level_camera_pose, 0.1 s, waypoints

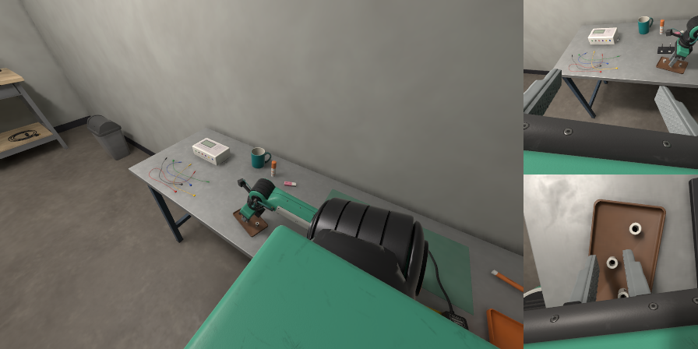R -60 684 512, -30 93 22, 58 0 82, 29. L -442 224 131, 23 37 90, 85 37 -37, 110. Camera 728, 0 66 75, 100 0 0
R485671378470593522558500582029 L390556283523537590585537463110

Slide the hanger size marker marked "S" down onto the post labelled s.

R485676378469593522558500582029
